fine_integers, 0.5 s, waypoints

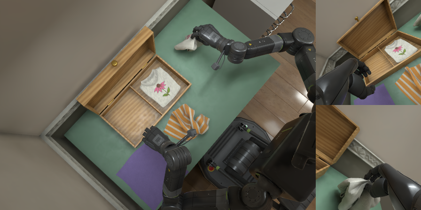R 644 -172 931, 53 0 -85, 85 0 53, 0, tips 14 43 123, 27 55 125, 4 57 127, -13 49 122, -27 50 109. L 471 287 982, 1 0 -100, -100 0 -1, 33, tips 15 -23 124, 21 -70 125, 4 -71 125, -13 -70 121, -28 -73 109. Base. Camera 444 323 2115, 10 -12 -99, -75 -66 0
64399,-17187,93052,19027,19052,5472,0,1425,4300,12263,2704,5545,12549,369,5730,12662,-1259,4931,12214,-2738,5046,10920,47088,28744,98178,-22200,22204,-92,3277,1499,-2277,12401,2095,-7038,12512,363,-7069,12489,-1261,-7048,12132,-2774,-7313,10893,0,0,0

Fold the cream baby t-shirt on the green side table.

58901,-17199,89986,19046,19070,5429,0,1905,7343,10588,1988,3736,11726,474,4329,11960,-1249,4876,12194,-2732,5042,10921,47074,28747,98177,-22200,22202,-87,3309,1497,-2287,12402,2108,-7048,12496,386,-7140,12478,-1259,-7053,12129,-2765,-7319,10891,4,2,2
